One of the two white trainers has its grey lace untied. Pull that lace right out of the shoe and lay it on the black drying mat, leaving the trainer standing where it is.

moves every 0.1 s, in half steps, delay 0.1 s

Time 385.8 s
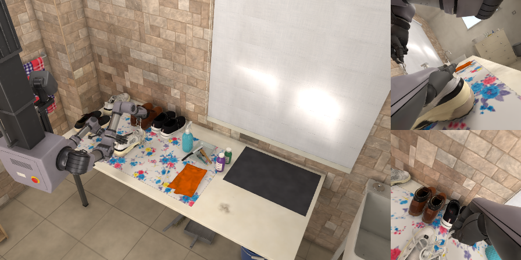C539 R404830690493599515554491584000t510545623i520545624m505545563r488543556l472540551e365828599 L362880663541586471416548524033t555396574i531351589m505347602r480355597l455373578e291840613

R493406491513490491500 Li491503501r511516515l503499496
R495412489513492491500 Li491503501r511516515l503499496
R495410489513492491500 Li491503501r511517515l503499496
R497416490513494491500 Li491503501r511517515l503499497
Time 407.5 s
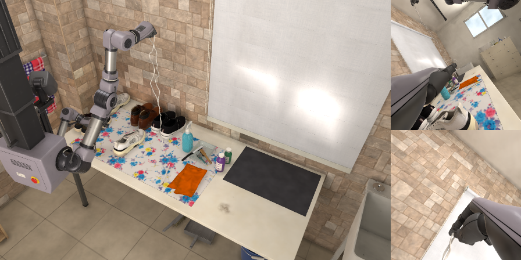C539 R444656634537567564539426555000t510548622i520542623m505545563r488543556l472540551e391717580 L337839655552581474420557518027t556396574i530362603m505347602r480355597l456378586e273852607

L441452473503490488500
L473480487
hold
hold
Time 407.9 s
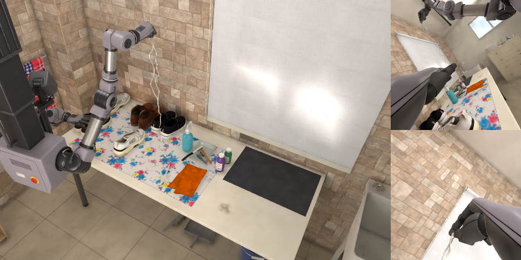C539 R444657634537567564539426555000t510548622i520542623m505545563r488543556l472540551e391717580 L325829650560578481423562514028t556396574i530360601m505347602r480355597l456378586e254855605

L500500500
hold
hold
hold
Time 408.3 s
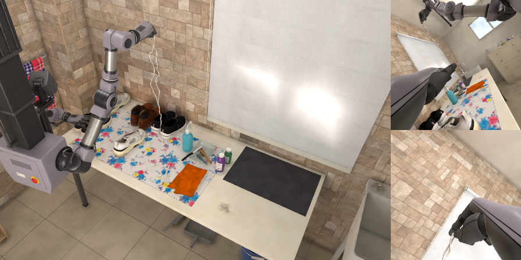C539 R444656634537567564539426555000t510548622i520542623m505545563r488543556l472540551e391717580 L326829650560578481423563514028t556396574i530360601m505347602r480355597l456378586e254855605

hold
hold
hold
hold
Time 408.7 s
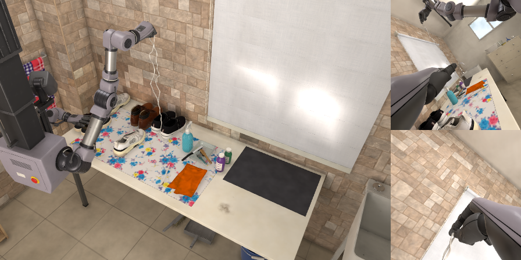C539 R444656634537567564539426555000t510548622i520542623m505545563r488543556l472540551e391717580 L326828650560578481423563514028t556396574i530360601m505347602r480355597l456378586e254855605

hold
hold
E488496
E464488
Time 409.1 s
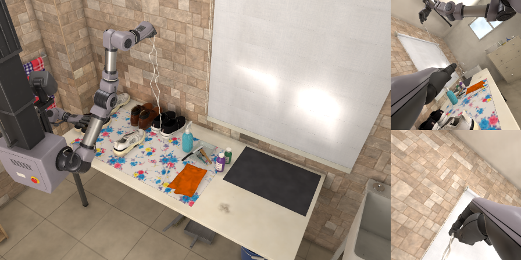C539 R444656634537567564539426555000t510548622i520542623m505545563r488543556l472540551e391717580 L326828650560578481423563514028t556396574i530360601m505347602r480355597l456378586e254855605

E430478
E397467
E370459
E353453
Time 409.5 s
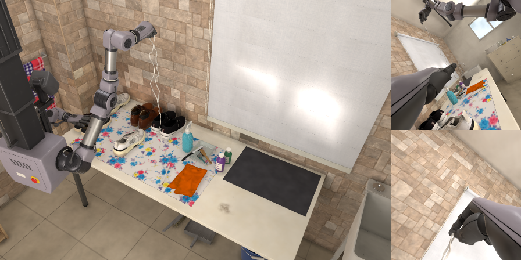C539 R444656634537567564539426555000t510548622i520542623m505545563r488543556l472540551e391717580 L326829650560578481423563514028t556396574i530360601m505347602r480355597l456378586e254855605

E349452
E358455
E378461
E408470
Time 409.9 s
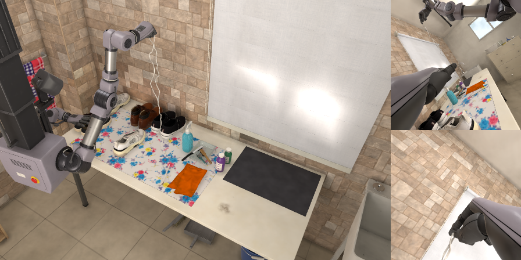C539 R444656634537567564539426555000t510548622i520542623m505545563r488543556l472540551e391717581 L326829650560578481423563514028t556396574i530360601m505347602r480355597l456378586e254855605

E444482
hold
hold
hold
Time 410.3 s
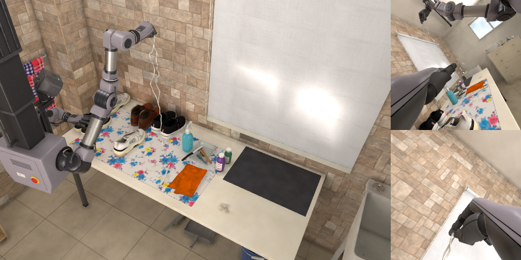C539 R444656634537567564539426555000t510548622i520542623m505545563r488543556l472540551e391717580 L326829650560578481423563514028t556396574i530360601m505347602r480355597l456378586e254855605

hold
hold
hold
hold
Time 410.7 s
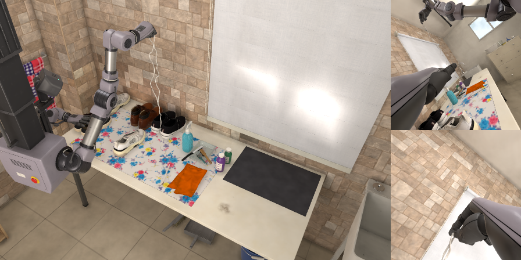C539 R444656634537567564539426555000t510548622i520542623m505545563r488543556l472540551e391717581 L326829650560578481423563514028t556396574i530360601m505347602r480355597l456378586e254855605

hold
hold
hold
R500496500 L500496500
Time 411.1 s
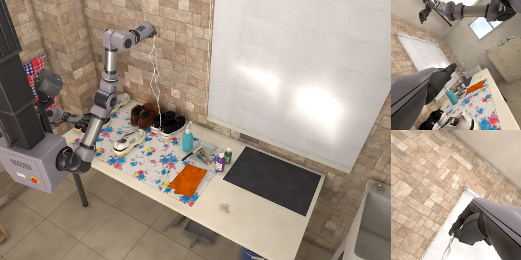C539 R444656634537567564539426555000t510548622i520542623m505545563r488543556l472540551e391717581 L326829650560578481423563514028t556396574i530360601m505347602r480355597l456378586e254855605

R500484500e500484500 L500484500e502484501
R498466499e501468503 L500466500e500466500
R500452500e498452499 L500452500e501454503
R502446501e493440484 L499446502e501452507
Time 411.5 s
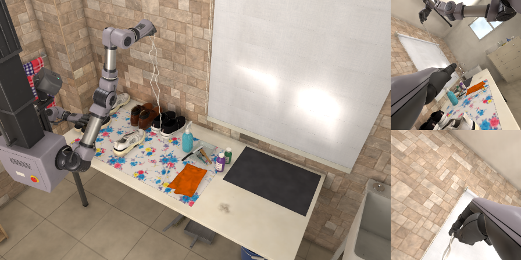C539 R444653634537567565539426555000t510548622i520542623m505545563r488543556l472540551e391713580 L326825650560578481423563514028t556396574i530360601m505347602r480355597l456378586e254852606

R500450500e495446488 L500450500e502456505
R498452499e498452495 L500454500e501456503
R499460502e503462504 L500462500e501460498
R500456500e502458501 L500458500e500458500
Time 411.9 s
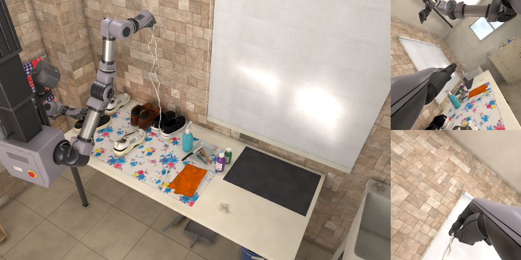C539 R444642634537567564539426555000t510548622i520542623m505545563r488543556l472540551e390702578 L326814650560578481423563514028t556396574i530360601m505347602r480355597l456378586e254842607

R500458500e503460504 L500458500e501456498
R500462500e503464506 L500460500e501458498
R502470501e509474517 L500470500e501460494
R502484501e508488514 L500484500e499476493
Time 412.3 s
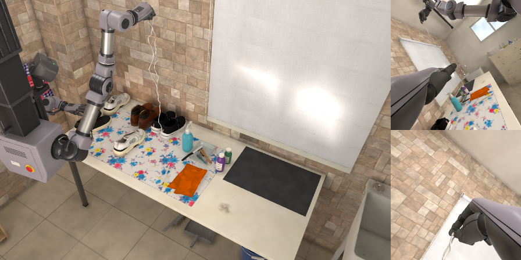C539 R444633634537567564539426555000t510548622i520542623m505545563r488543556l472540551e390693579 L326805650560578481423563514028t556396574i530360601m505347602r480355597l456378586e254833606

hold
hold
hold
R498498499
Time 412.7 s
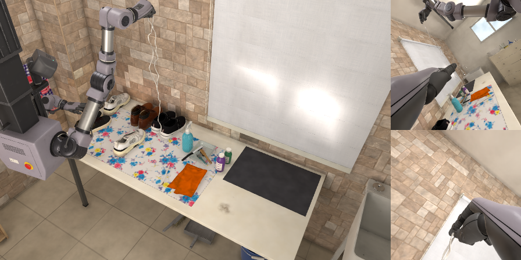C539 R444632634537567564539426555000t510548622i520542623m505545563r488543556l472540551e391692580 L326804650560578481423563514028t556396574i530360601m505347602r480355597l456378586e254830605

hold
hold
B500498500
B501495500
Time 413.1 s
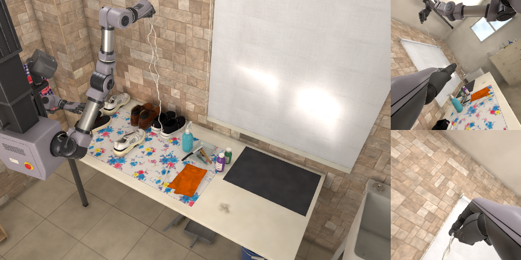C539 R444632634537567564539426555000t510548622i520542623m505545563r488543556l472540551e391692580 L326804650560578481423563514028t556396574i530360601m505347602r480355597l456378586e254830605

B502489500
B503483500
B503476499
B504469499
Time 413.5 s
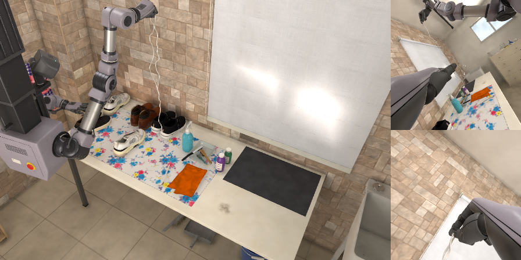C539 R448632633537567564539426555000t510548622i520542623m505545563r488543556l472540551e395692580 L329803649560578481423563514028t556396574i530360601m505347602r480355597l456378586e258830605

B505463500
B507458500
B508453499
B508448499
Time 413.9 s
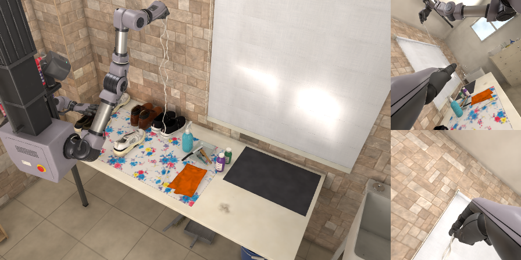C539 R463632630537567564539426555000t510548622i520542623m505545563r488543556l472540551e410692577 L344804646560578481423563514028t556396574i530360601m505347602r480355597l456378586e273830602

B508443499
B509440500
B510435500
B510432499
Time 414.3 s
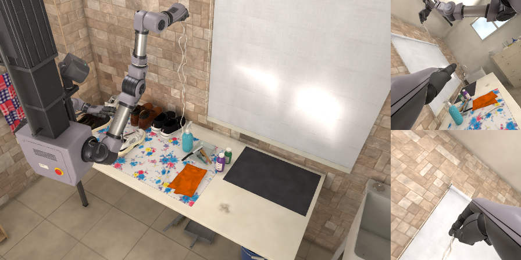C539 R490632625537567564539426555000t510548622i520542623m505545563r488543556l472540551e439692571 L371804641560578480423563514028t556396574i530360601m505347602r480355597l456378586e303830597

B511429499
B511426499
B511427499
B511425499
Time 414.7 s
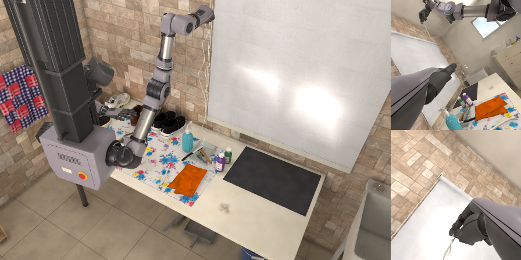C539 R520631619537567564539426554000t510548622i520542623m505545563r488543556l472540551e470692565 L401803635560578480424563514028t556396574i530360601m505347602r480355597l456378586e333830591

B511425499
B512423499
B512426499
B511426499
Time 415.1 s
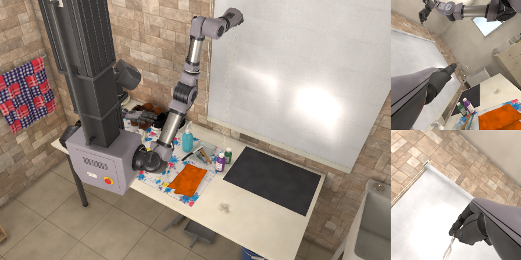C539 R551631612537567564539426554000t510548622i520542623m505545563r488543556l472540551e501692559 L433804629560578480424563514028t556396574i530360601m505347602r480355597l456378586e365830585

B510430499
B510431499
B510435499
B510438500
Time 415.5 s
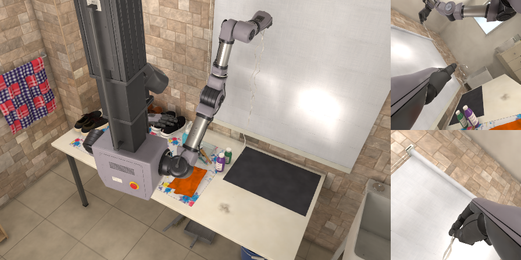C539 R581631606538567564539426554000t510548622i520542623m505545563r488543556l472540551e530692552 L462804623560578480424563515028t556396574i530360601m505347602r480355597l456378586e394830579

R500500500 B509443500
B508446499
B507452499
B507456499
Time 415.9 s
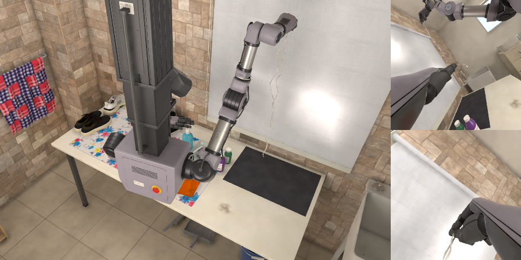C539 R604631601538567564540426554000t510548622i520542623m505545563r488543556l472540551e552692548 L486803619560578480424563515028t556396574i530360601m505347602r480355597l456378586e416830575

B506462500
B505469500
B504475500
B503481500
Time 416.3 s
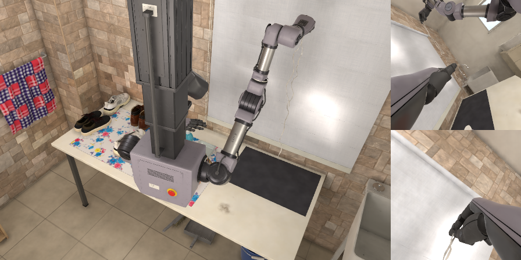C539 R618631598538567564539426554000t510548622i520542623m505545563r488543556l472540551e564692546 L500803616560577480424563515028t556396574i530360601m505347602r480355597l456378586e427830573

B502487500
hold
hold
hold
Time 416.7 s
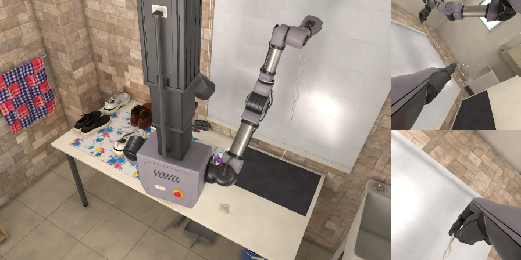C539 R624631597538567564540426554000t510548622i520542623m505545563r488543556l472540551e569692545 L505803615560578480424563515028t556396574i530360601m505347602r480355597l456378586e433830572

hold
hold
hold
hold
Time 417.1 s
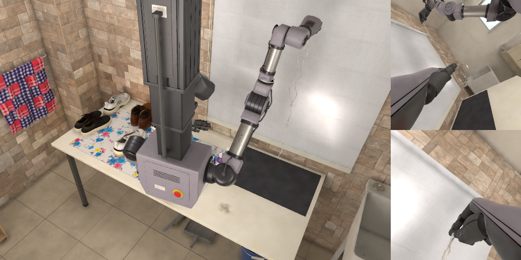C539 R623631597538567564540426554000t510548622i520542623m505545563r488543556l472540551e569692545 L505803615560578480424563515028t556396574i530360601m505347602r480355597l456378586e433830572

hold
hold
hold
hold
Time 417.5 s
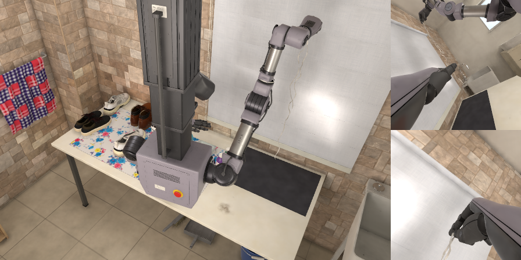C539 R623631597538567564540426554000t510548622i520542623m505545563r488543556l472540551e569692545 L505803615560578480424563515028t556396574i530360601m505347602r480355597l456378586e433830572

hold
R520538504497498501500
R542576511496494503500
R553596515495492504500
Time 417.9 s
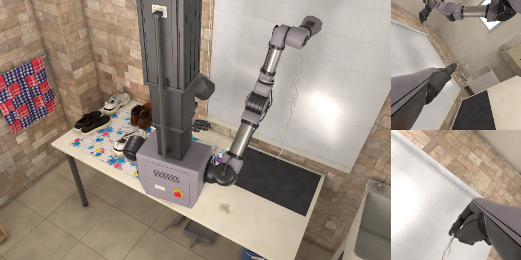C539 R626636598537568563539427555000t510548622i520542623m505545563r488543556l472540551e574699549 L505804615560578480424563515028t556396574i530360601m505347602r480355597l456378586e433830572

R552594512495494504500
R551594511494494503500
R546594511494494503500
R540596510493494505500
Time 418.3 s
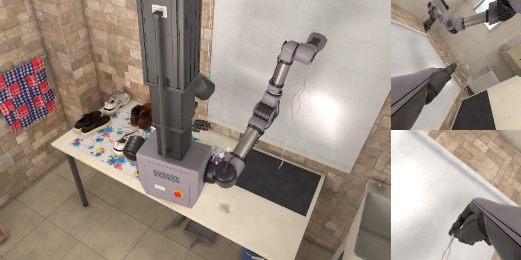C539 R636656600533571563538429560000t510548622i520542623m505545563r488543556l472540551e586716554 L505803615560578480424563515028t556396574i530360601m505347602r480355597l456378586e433830572

R534598509493494505500
R528598508493496505500
R523598508490496506500
R519598508490496506500
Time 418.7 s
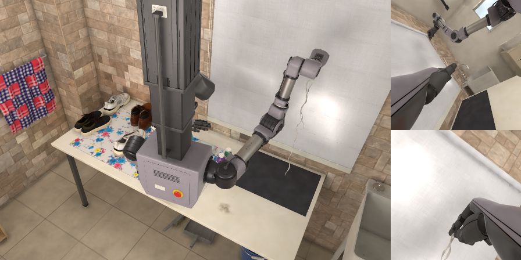C539 R642674602529574561538433563000t510548622i520542623m505545563r488543556l472540551e594730554 L505803615560578480424563515028t556396574i530360601m505347602r480355597l456378586e433830572

R516600508490496506500
R510602510490496506500
R503602511490498506500
R499604511490498506500
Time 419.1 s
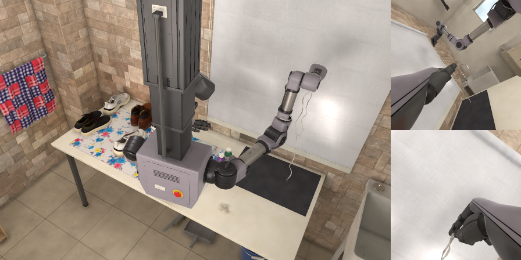C539 R645698604524580555539440570000t510548622i520542623m505545563r488543556l472540551e602753551 L505803615560578480424563515028t556396574i530360601m505347602r480355597l456378586e433830572

R496604512490498506500
R495608513489496508500
R495606513489496508500
R496604512490498506500
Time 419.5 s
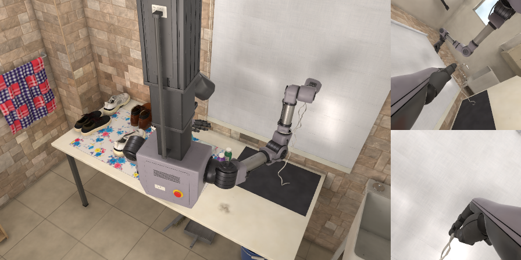C539 R644720606519584550541447574000t510548622i520542623m505545563r488543556l472540551e605770544 L505803615560578480424563515028t556396574i530360601m505347602r480355597l456378586e433830572

R493602512490498506500
R493604512490498506500
R492606511489498508500
R490604510487498507500
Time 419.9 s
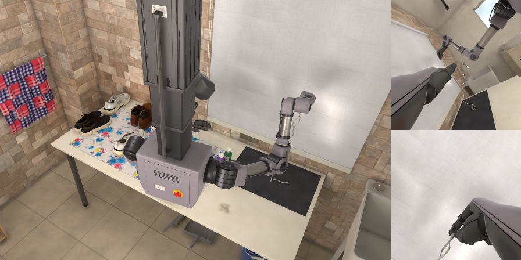C539 R643742609516588544542454578000t510548622i520542623m505545563r488543556l472540551e605784536 L505803615560578480424563515028t556396574i530360601m505347602r480355597l456378586e433830572

R487606511487498507500
R484606512489498508500
R483604511489498508500
R483604511489496508500
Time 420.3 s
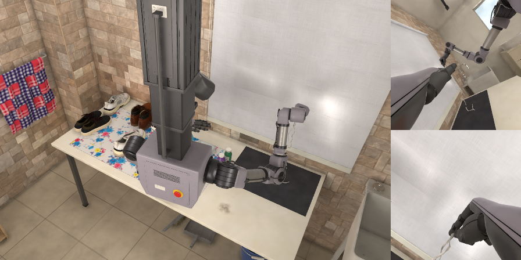C539 R640764611510593537543463582000t510548622i520542623m505545563r488543556l472540551e602796530 L505803615560578480424563515028t556396574i530360601m505347602r480355597l456378586e433830572

R483606511488496505500
R483602511488498505500
R483604511489498508500
R483604511489498508500
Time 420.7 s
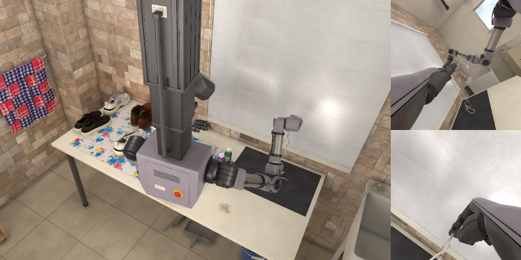C539 R636784612506595530543471586000t510548622i520542623m505545563r488543556l472540551e598804527 L505803615560578480424563515028t556396574i530360601m505347602r480355597l456378586e433830572

R484604509488498505500
R483602511488498505500
R481602510490500506500
R479600509490500506500
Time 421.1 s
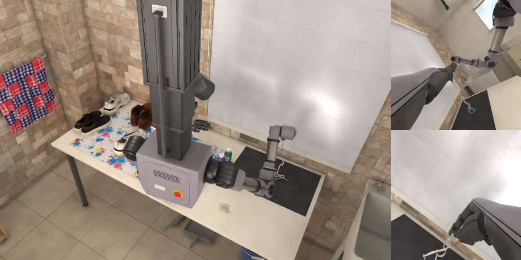C539 R633805614501598522543480588000t510548622i520542623m505545563r488543556l472540551e591812525 L505803615560578480424563515028t556396574i530360601m505347602r480355597l456378586e433830572

R477598508491498504500
R477598508491498504500
R476602507491500504500
R476598507491500504500
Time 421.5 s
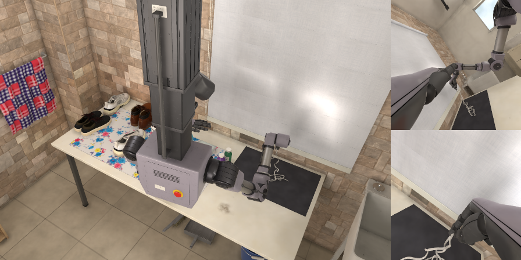C539 R628826616497599515542488590000t510548622i520542623m505545563r488543556l472540551e583819525 L505803615560578480424563515028t556396574i530360601m505347602r480355597l456378586e433830572

R476598507491498504500
R476596507491498504500
R476596507491500504500
R478584507492500502500
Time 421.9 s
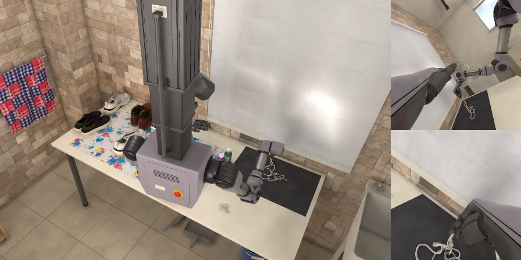C539 R623847617493599508542495591000t510548622i520542623m505545563r488543556l472540551e575824525 L505803615560578480424563515028t556396574i530360601m505347602r480355597l456378586e433830572

R481576506492500502500
R486564504495500502500
R486562501
R487560500497500501500
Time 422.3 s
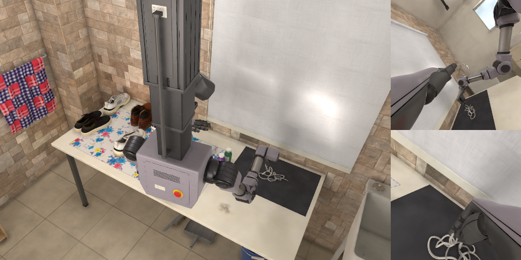C539 R618865618491600502542502591000t510548622i520542623m505545563r488543556l472540551e569826527 L505803615560578480424563515028t556396574i530360601m505347602r480355597l456378586e433830572

R486554501496500503500
R492530502497500501500
R499510502
hold
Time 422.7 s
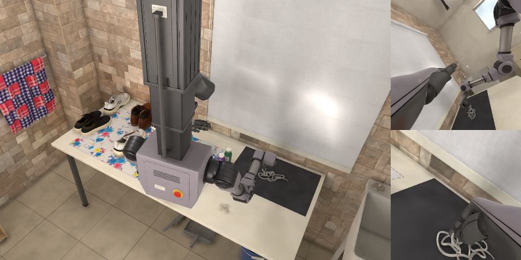C539 R616874619490600500542504591000t510548622i520542622m505545563r488543556l472540551e567826529 L505803615560578480424563515028t556396574i530360601m505347602r480355597l456378586e433830572

hold
hold
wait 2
R502498501
hold
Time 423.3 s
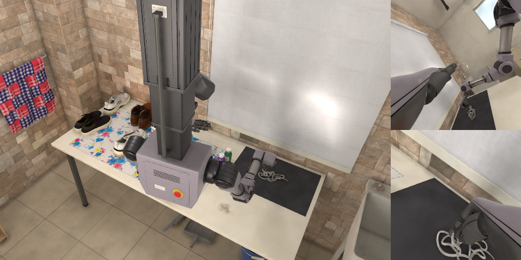C539 R616874618490600500542504591000t510548622i520542622m505545563r488543556l472540551e567826529 L505803615560578480424563515028t556396574i530360601m505347602r480355597l456378586e433830572

hold
hold
R495522502
R490540502497500501500
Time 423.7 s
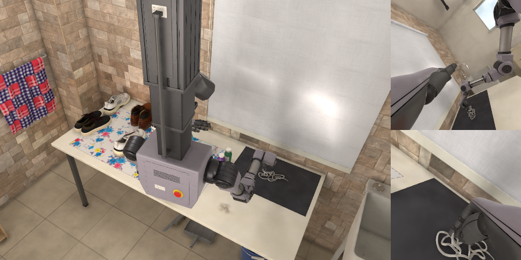C539 R616874619490600500542504591000t510548622i520542622m505545563r488543556l472540551e567826529 L505803615560578480424563515028t556396574i530360601m505347602r480355597l456378586e433830572

R490534502
hold
hold
hold
